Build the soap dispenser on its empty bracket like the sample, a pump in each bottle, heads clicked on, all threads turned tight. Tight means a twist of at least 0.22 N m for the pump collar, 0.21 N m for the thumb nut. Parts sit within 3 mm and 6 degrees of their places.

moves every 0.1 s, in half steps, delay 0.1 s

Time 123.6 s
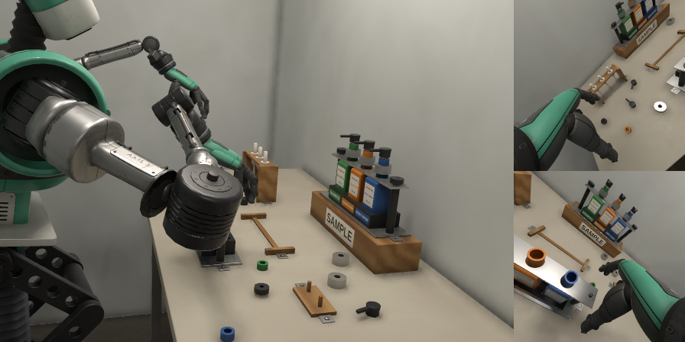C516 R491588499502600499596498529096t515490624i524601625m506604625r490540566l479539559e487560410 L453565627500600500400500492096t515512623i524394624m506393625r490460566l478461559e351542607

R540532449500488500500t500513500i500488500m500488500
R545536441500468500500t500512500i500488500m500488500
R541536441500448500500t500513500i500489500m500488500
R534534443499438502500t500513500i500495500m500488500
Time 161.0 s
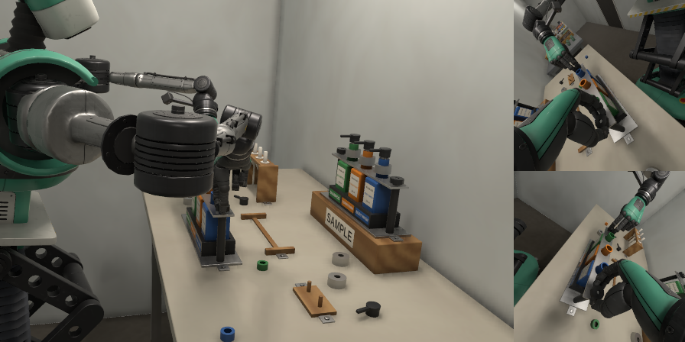C516 R490591500499600500491500600021t516529624i523564625m506566625r490542557l478542551e481538394 L472590565500600500490500600021t515472624i524436625m506435625r490459557l479460552e389539607

R503498499501552498500 L501498498499602502500t499492498i499505499m501505498r499499499l500499499e589500462
R503498499500526500500e498496496 L501500498499604502500t499491498m501506498
R504498498500508500500 L501498498502598501500t499488497i499506498
L501498498502576501500t500486496m500506498r500499499
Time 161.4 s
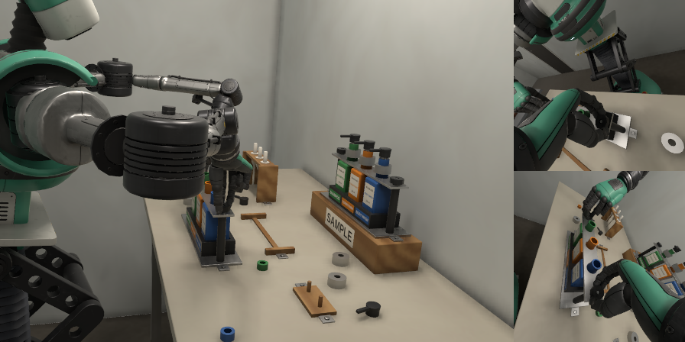C516 R490591500499600500522500598021t516529624i523564625m506566625r490542556l478542551e479538392 L472590565500600499561501580022t515473624i524436625m506435625r490458556l478458551e407539599

L499498497502552501500i499507498
L499498497500526500500
Lt499486496
Rt499512497i499493498m500494498r500501499
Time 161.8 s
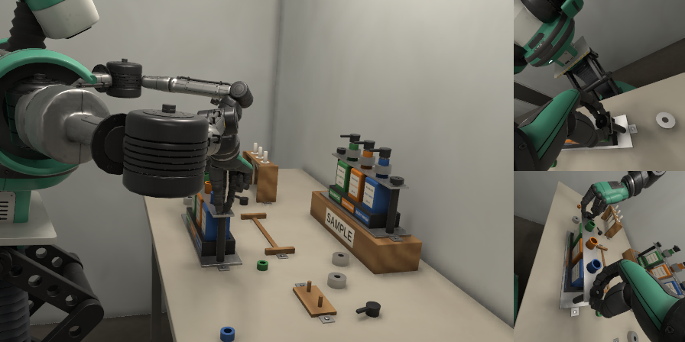C516 R490591500500600501522499597021t516529624i523564625m506566625r490542556l478542551e479537392 L472590565500600499583501556021t516473624i524436625m506436625r490457556l478458551e415539594

hold
Rt499508498i499496499m500496499 Lt499491498i499504499m500504499
R502498497t500502500i500499500m500499500r500499500 Lt500498500i500501500m500501500e499488502
Rt500499500i500501500m500501500 Lt500501500i500499500m500499500
Rt500499500i500501500m500501500 Lt500501500i500498500m500498500e499486502
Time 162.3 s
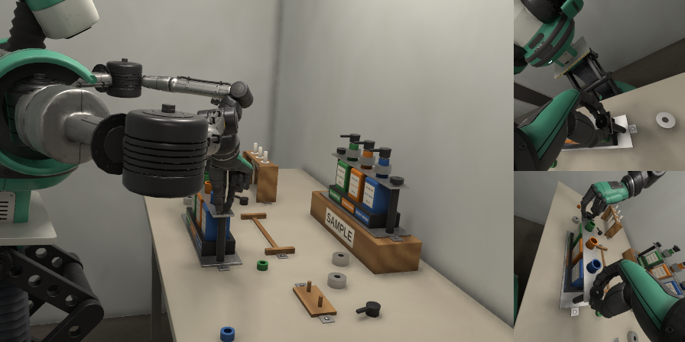C516 R490591500500600501522499597022t516528624i524564625m507566626r490543556l478542551e479537391 L472590565499600499583501556022t516473624i525436625m506435626r490457556l478458551e415538594

R501498498498494499500t500498500i500502500m500502500 L500498500501494498500t499501500i500498500m500497500
R501500498498476499500t500497500i500502500m500502500 L500500500501476498500t499502500i500497500m500497500
R500500500499454502500t499494500i499506500m500506499r500499502l500499501e506492509 L499500502500454500500t499506500i500493500m500493500r500501502l500501501e474498519
R500502500499430502500t499494500i499507500r500499503l501497503 L499500502500430500500r500503503l501503503
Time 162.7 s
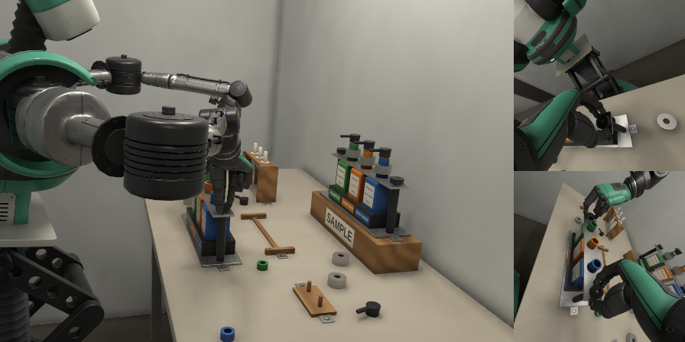C516 R490590500500600500515500599027t517526624i524568625m507569626r490542556l478542551e479538392 L472590565500600500578500562027t516476625i525433625m506433626r490457556l478458551e414536595

R499500502498414499500i500505500r500499507l501498505 L499500502501414498500t500503500i499496500r500502506l501502505
R497500501500402500500m500501500r500499506l500499503 L499502502500404500500r500501504
R499498502500396500500l500500502 L499500502500398500500l500500502
R499500502499394502500i500499500r500500502l500500502e546504577 L499498502501396498500r500499504l500499503
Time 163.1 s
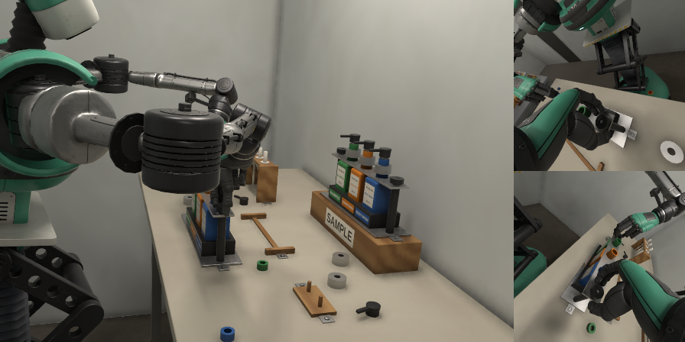C516 R490591500500600500457500591038t516520624i524574625m507574625r490540562l479539555e484537398 L472590565500600501531499595038t515480625i524427625m506427626r490460561l479461555e402537602

R500500500499394502500r500500502 L497498501499396497500
R500498500500394500500r500500502 L498498499499394497500l500500503e409486523
R500500500498396499500r500500502l500500502e531498589 L498500499499396497500r500500502
R500502500498402499500 L498498499499402497500r500501501
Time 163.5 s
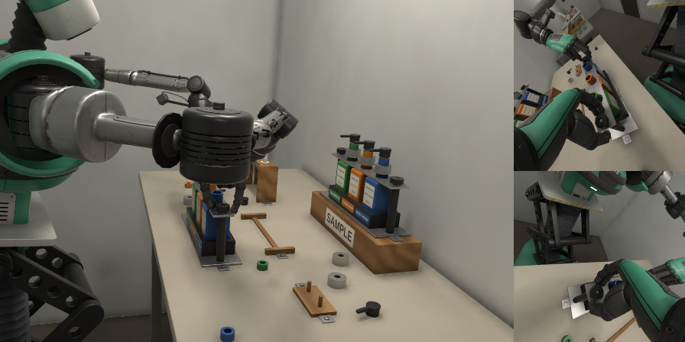C516 R490590500499600501406499535038t516520624i524573625m507574625r490540565l478539557e493539415 L472590566499600501456499590038t515480625i524427625m506427626r490459565l478460558e383536609

R501498498498408499500t499501500l501500502 L498496499499410497500
R499500497498424499500t499506500i500495500m499494500 L499500497500414500500
R501500498498444499500t500510500m499489500e506492542 L499500497500414500500
R501502498498460499500t500505500i500495500m500495500 L501498498501418498500t500495500i500504500m500505500e503500499
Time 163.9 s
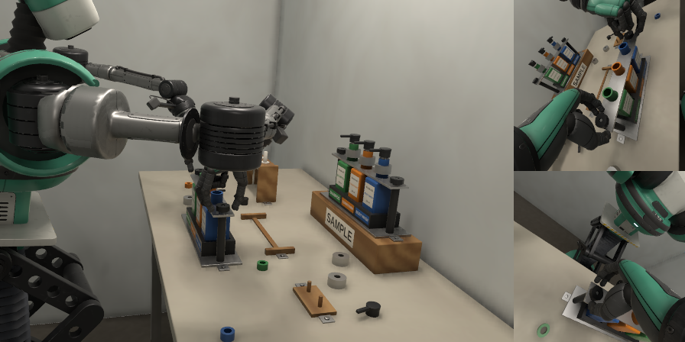C516 R490590500499600501404499470035t515522624i524572625m507573625r490540566l479539559e497539430 L472590566499600500409499542038t515480625i524427625m506427626r490460566l478461559e373533610

R501500498499478497500i500495500m500495500 L501496498501432498500t500494500i500505500m500506500
Rt500499500i500495500m501500500 L501496498501450498500i500505500m500506500
Rt500505499i500499500m500497499 L500500500500474500500t499495500i500505500m500506500
R500500500500508500500t501512497i499498499m500495498r500500497l500500498 Lt499495500i500505500
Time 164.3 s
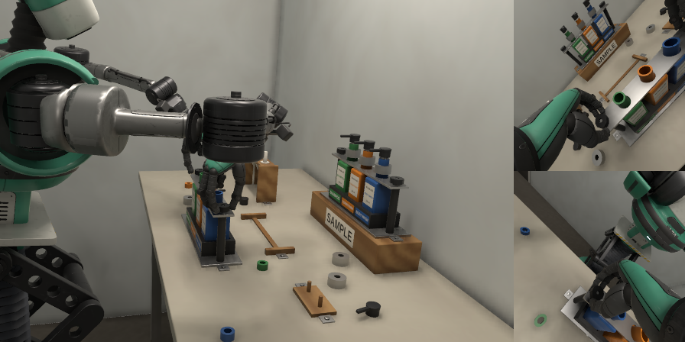C516 R490590500500600501412500453025t515526625i524565625m506566626r490540566l479539559e497537434 L472590565500600500400500494028t516475625i524432625m506432626r490460566l478461559e375533609

R500500500500524500500t501516495i499496498m499493497 Lt500498500i500502500m500502499
R500500500500548500500t501514496r500500497l501500497 L500500500500506500500t500495498i500502499m500503498l501500500
R497500501500576500500t501514496m499492497r500500497 L498500499500522500500t501491497i499504498m500505497r500500497l501500498
R497498501500592500500t501513497r500500497l501500498e485502426 L498500499500544500500t501487496i499505498m500507497
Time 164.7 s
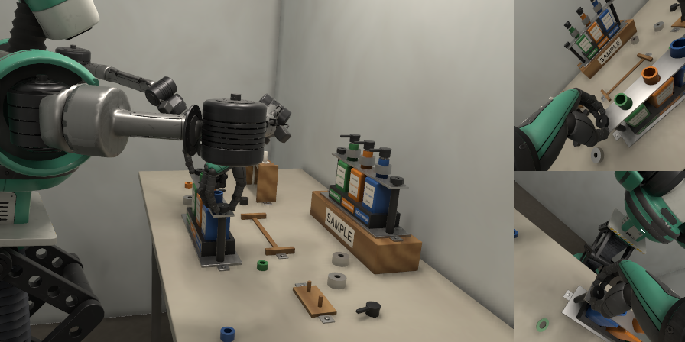C516 R490591500500600500405500470021t515529624i523564625m506566625r490540563l479539557e497538431 L472590565500600500400500492024t515473625i524434626m506434626r490460566l478461559e375533609

R497498501500594500500t500509498i500498499m500494498r500500497l500500498 L498500499500566500500r500500497l501500497
R499498502500590500500r500500497l500500498 L497500501500580500500i499506499r500500497
R500498500503588499500i500498500l500500498e471496422 L499500502500586500500t501487497l501499498
R500498500503588499500r500501497l500501498 L500500500499588502500m500507498r500500497l500500498
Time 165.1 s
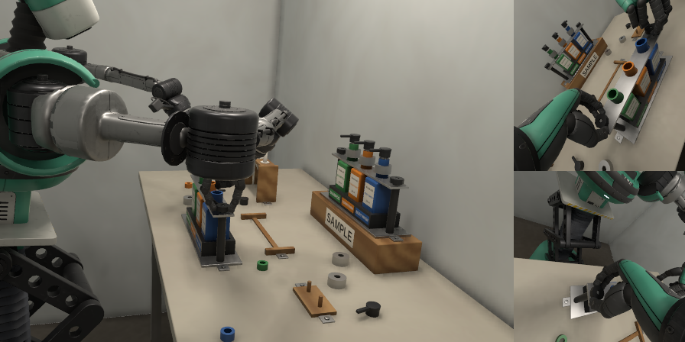C516 R490591500500600499407500536022t516528624i524564624m506565625r491540560l479539554e493539415 L472590565500600501406499535022t516472624i524434625m506434625r490460562l479461556e373534610

R500498500503590499500 L498500499499590502500t500487497i499507498l500500498
R500500500500596500500t499511497i499496499m500493498l500501498 L500500500498598499500r500499497l500500498
R501498498500600500500r499501499 L500500500498602499500e572512487
R503498499503600499500t500512497m500492498l500501499 L498500499500600500500r500499498l500499498
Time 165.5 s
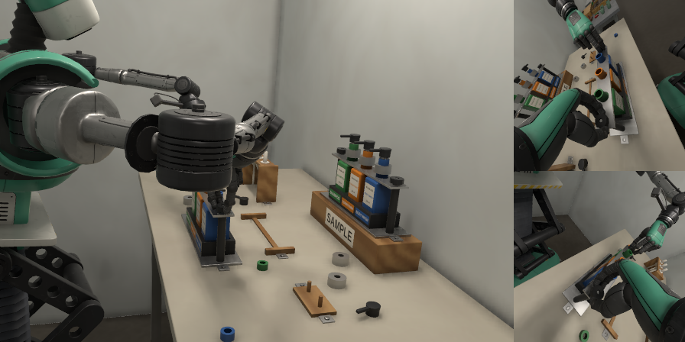C516 R490591500500600499449501586021t516529624i524565625m506566625r491541557l479540552e485538400 L472590566500600501448499585022t516472624i523435625m507434625r490460559l479460554e381537609

R503498499503590499500t500513497i499495499m499490497r499501499 L501500498500598500500
R503498499503572499500r500501499 L501500498499600502500r499499498e587504468
R503498499500552500500r500502499 L501500498501602503500
R503498499500528500500 L499498497502604501500i500505499l500499499
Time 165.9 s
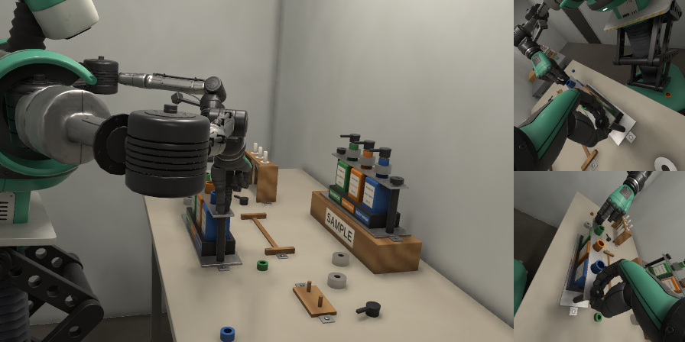C516 R490591500500600500511500599021t516529624i523565625m506566626r490542556l478541551e479537392 L472590565500600500518500598022t515472624i523435625m506435625r490459557l479459552e398539604

R504498498 L499498497500596500500e569494459
Re500492500 L499498497502576501500
L499498497502552501500
L498498499502526501500
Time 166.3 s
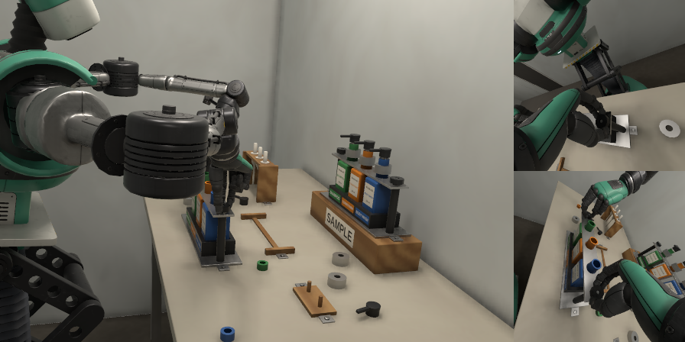C516 R490591500500600501523499597021t516529624i523564625m506565626r490543556l478541551e479537392 L472590565500600499575501566022t516473624i524435625m507436625r490458556l478458551e413538596

hold
L498498499503502499500
hold
Rt499508498i500497499m500494498 Lt499491498i499503499m500503499r500499500
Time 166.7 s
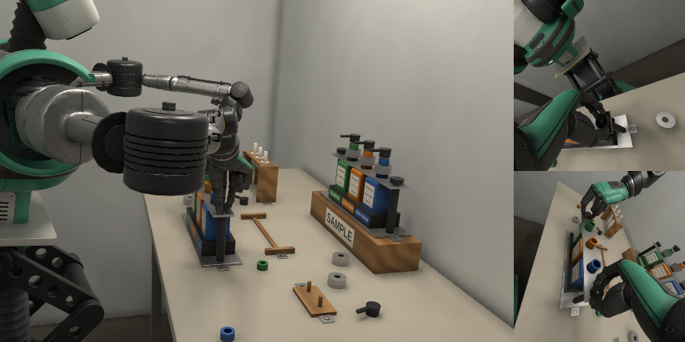C516 R490591500500600501523499597021t516529624i523564625m506565626r490543556l478541551e479537392 L472590565499600499583501556022t516473624i524435625m507436625r490458556l478458551e415538594

Rt500502500i500499500m500499500 Lt500498500i500501500m500501500r500499500
Rt500499500i500501500m500501500 Lt500501500i500499500m500499500r500501500
Rt500499500i500502500m500501500 Lt500501500i500498500m500498500r500501500
R502500497498494499500t499498500i500502500m500502500 L500500500501492498500t500501500i500497500m500497500
R501500498498476499500t499498500i500502500m500502500 L500500500501476498500t500501500i500497500m500497500
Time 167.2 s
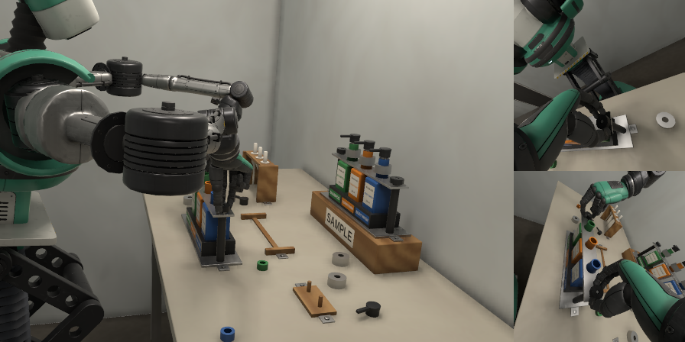C516 R490591500500600501523499597024t517527625i524566626m506567626r490543556l478541551e479536392 L472590565500600500583500556026t517476625i524434625m507435625r490458556l478458551e415538594

R500500500499456502500t499493500i499506500m500506499r500499502l500499502 L499500502500456500500t499506499i500494500m500493500r500501502l500501501
R499502502499432502500i499507499r500500504l500499504 L499500502500432500500r500501506l501503503
R497502501497414501500i500505500r500499505l500499503 L500502500501414498500t499503500i500496500l501502505e440500538
R497500501500404500500i501501500r500497505l501499505 L499502502501404498500t499500500
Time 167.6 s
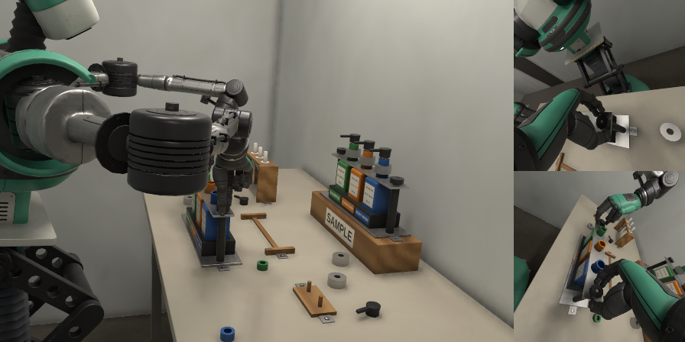C516 R490591500500600500492500600035t516522625i523572625m506572625r490542558l478541553e480537393 L472590565500600500562500579036t516480624i524429625m507428625r490459558l478460552e410539598

R499498502500398500500r500497504 L499498502500398500500r500500502l500500502
R500498500500396500500r500498503l501499504e545502574 L497498501498396499500r500500502l500500502e408494536
R500500500500396500500r500500502l500500502 L497500501499396497500r500500502
R500500500500396500500r500500502 L497500501501396498500r500500502
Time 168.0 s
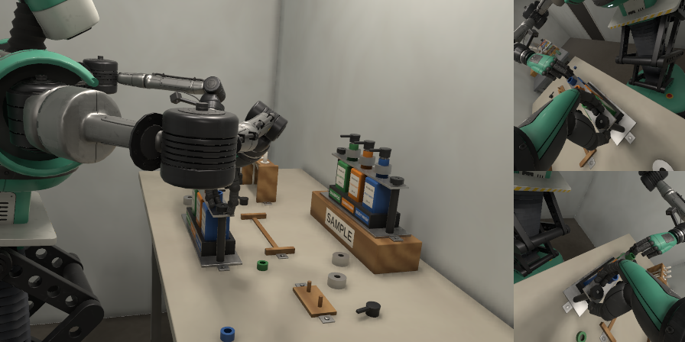C516 R490591500500600500428500569038t515520625i524573625m506574625r490540563l479539558e489538405 L472590565499600501494499600038t515480624i524427625m507427625r490460563l478461556e393538606

R500500500497396501500l500500501e533500590 L498498499501398498500r500500502l501500502
R500500500498402499500r500500501 L498498499499402497500r500500502
R500500500498408499500t500502500i500499500m500499500 L498498499499408497500e450478504
R501500498498424499500t500506500i500493500m500493500 L499498497499412497500l500500501
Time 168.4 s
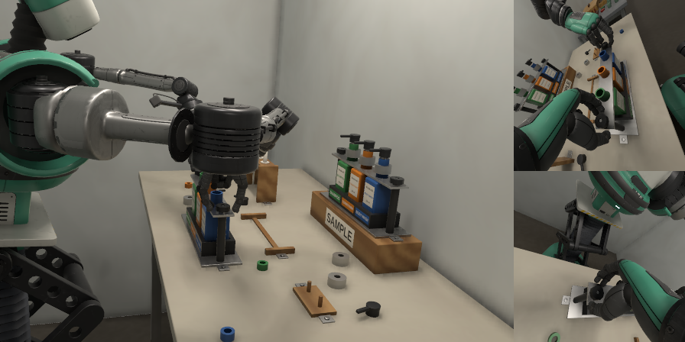C516 R490591500500600501400500502038t515520625i524573625m506574625r490540565l479539560e495538423 L472590566499600501428499569038t515480624i524427625m507427625r490460565l479461558e377536610

R501500498498444499500i500495500m500489500 L499498497501414498500
R501500498498464499500t499505500i500495500m500495500 L501500498500420500500t500496500i500504500m500505500e506506499
R500500500498482499500t499505500i500495500m500495500 L503496499500432500500t500490500i500510500m500510500
Rt500502499i500499499m500499499 L502498501501452498500t500496500i500502500m500502500
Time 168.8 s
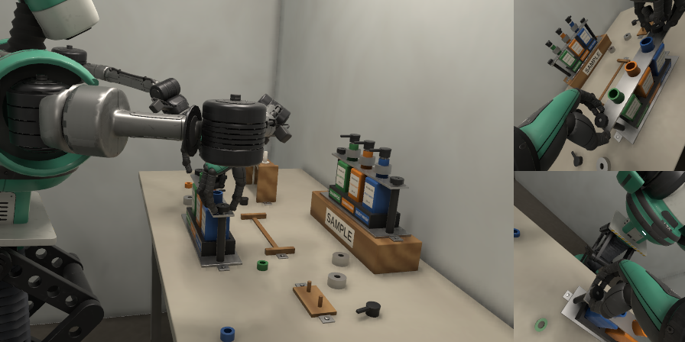C516 R490591500499600500409499459026t516525625i524568625m506566626r490540566l479539560e497538433 L471590565500600500401500514036t515479624i524428625m507428625r490459566l479461559e373534610

Rt500507498i499498499m500495498r500501499l500500499 L500500500501476498500t500501500i500501500m500501500
R500500500501508498500t501512497i499496499m500493498r500500497l501500497 Lt500501500i500504500m500501500
R500498500501526498500t501514496i499495499m500492497 Lt500495499i499505499m500505499r500500499
R500498500500550500500i499495499r500500497e497496465 L500500500499508502500t501488498i499506499m499507498r500500497l500499498
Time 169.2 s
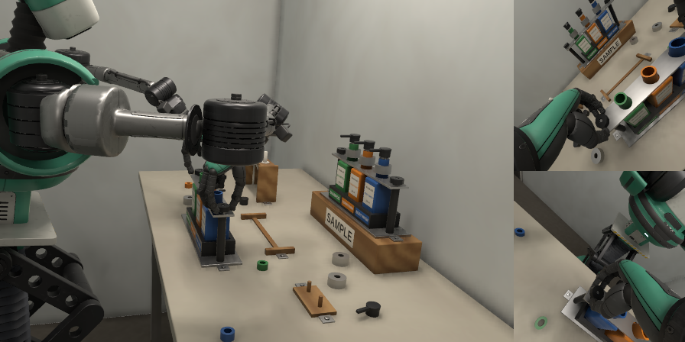C516 R490591500500600500409500459023t516527624i523565625m506565625r490540564l479539559e497538433 L472590565500600500400500492028t515476624i524433626m507432626r490459566l479461559e375534610

R498500499500576500500t501513497i499495499m500491497r500500497l501500497 L498500499499526502500t501485496i499507498m499508497l501500497
R498498499500592500500 L498498499500548500500r500500497l501499497
R498498499503594499500r500500497e478500419 L498498499500568500500i499507498r500500497l501499498
R500500500503592499500r500501497l500500498 L498500499500582500500m500507498l501500498
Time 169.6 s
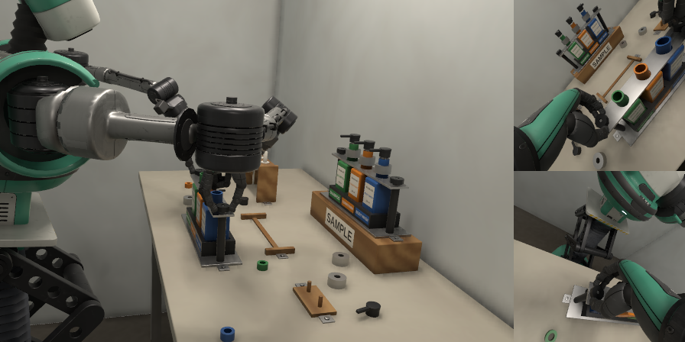C516 R490591500500600499400500508022t516528624i523564625m506565625r490540561l479539555e495538422 L472590565500600500401500511021t516471624i524435625m506434625r490460563l479461557e373535610

R500500500503592499500 L499500502500588500500r500500497l500500498
R501500498502590501500 L500500500500590500500i499507498l500500498
R501498498500594500500r499501498l500501498e461490427 L500500500499596502500
R501500498501600498500 L500500500499600502500t500488497r500499497l500499498
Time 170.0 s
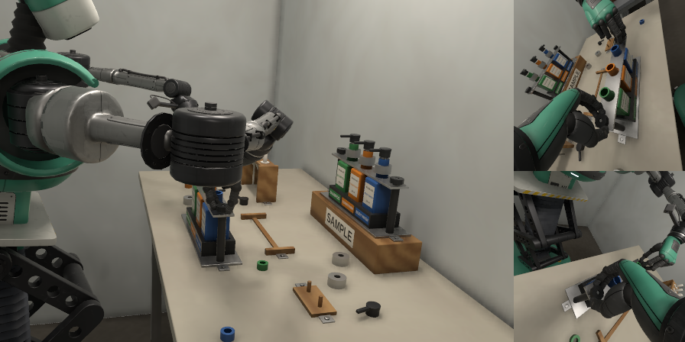C516 R490591500500600500427500568022t516528624i523564625m506565626r491541558l479539553e489538406 L472590565500600501425499566021t516471624i524435625m506434625r490460560l479460554e376537610

R501500498501600498500 L500498500498600499500e574508485
R502498497503596499500i499494498m499490496r500502499l500501499 L498498499498598499500
R502498497503584499500 L501498498500598500500r500499498l500499498
R501498498501566498500 L501498498502600501500e588502466
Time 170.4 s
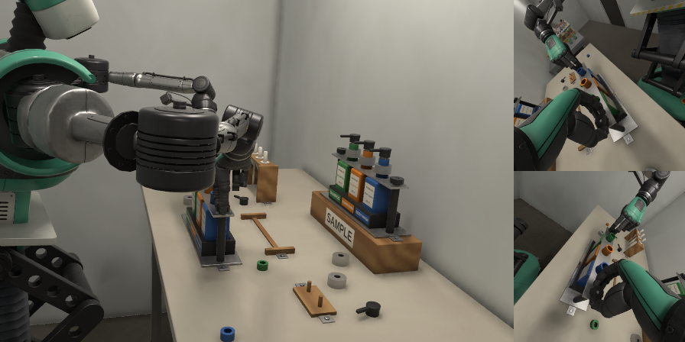C516 R490591500499600500489500599021t516529624i523565625m506566626r490542556l478540551e481536394 L472590565500600500488500599021t515472624i524436625m506435625r490459557l479459552e391539607

R501498498501542498500 L499498497502602501500
L499498497502604501500e580494457
R502498497500504500500 L501498498500592500500
Rt499512496l500501500 L499498497502570501500
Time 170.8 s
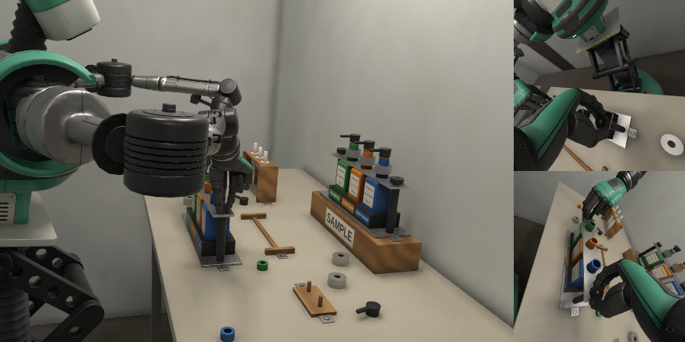C516 R490591500500600501522499598021t517528624i523564625m506565626r490543556l478541551e479537392 L472591565500600500558500581021t516472624i524436625m506435625r490458556l478458551e408539599

L499498497502542501500t498487497r499499500
L499498497502518501500
hold
hold
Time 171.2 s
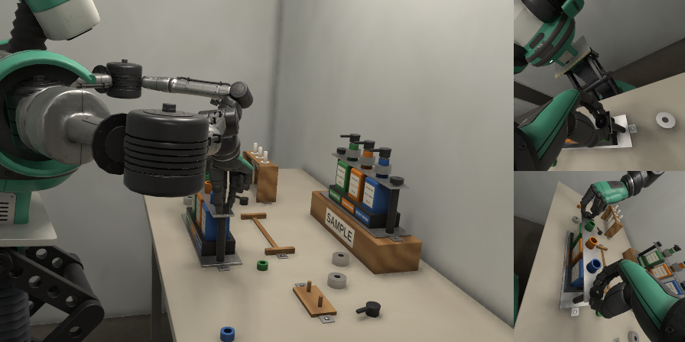C516 R490591500499600501523500597021t517528624i523564625m506565625r490543556l478542551e479537392 L472591565500600499582501557021t516473624i524436625m506436625r490457556l478458551e415539594

Rt499506498i500497499m500495498 Lt499493498i500503499m500503499e500488500
R502498497498500499500t501500500i500500501m500499500 Lt501500500i500499500m500501500
Rt500499500i500501500m500501500 Lt500501500m500499500e500484500
R499498497498496499500t500498500i500502500m500502500 L498498499501496498500t500501500i500498500m500498500
